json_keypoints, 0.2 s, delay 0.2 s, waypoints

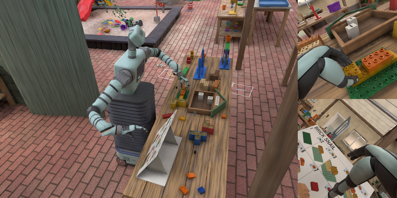R 298 -599 1003, 57 23 -79, 73 29 61, 81, tips 13 -10 103, 18 89 104, 3 90 105. L 421 270 789, -2 -43 -90, -100 6 0, 26, tips 13 -19 104, 20 -58 105, 6 -58 105. Base. Camera 694 -1442 1946, -28 75 -59, 95 30 -7
{"right": {"points": [229.6, -626.7, 1097.7, 261.1, -614.1, 972.1, 334.9, -584.7, 1033.8], "thumb": [12.6, -10.4, 103.3], "index": [17.8, 89.0, 104.3], "middle": [3.4, 89.7, 105.3]}, "left": {"points": [424.4, 321.0, 897.5, 398.4, 271.4, 788.9, 444.5, 268.5, 789.0], "thumb": [13.2, -19.4, 104.3], "index": [19.9, -58.3, 104.9], "middle": [5.6, -58.0, 105.0]}, "base": [0.0, 0.0, 0.000]}

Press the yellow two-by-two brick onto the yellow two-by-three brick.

{"right": {"points": [228.9, -627.4, 1097.5, 260.6, -615.0, 971.9, 334.3, -585.4, 1033.7], "thumb": [12.6, -10.3, 103.3]}, "left": {"points": [424.2, 321.6, 895.7, 405.1, 271.0, 787.4, 436.7, 269.2, 787.3], "thumb": [14.1, -40.6, 98.1], "index": [18.7, -48.1, 102.2], "middle": [5.3, -46.6, 101.2]}, "base": [0.4, -0.7, 0.001]}
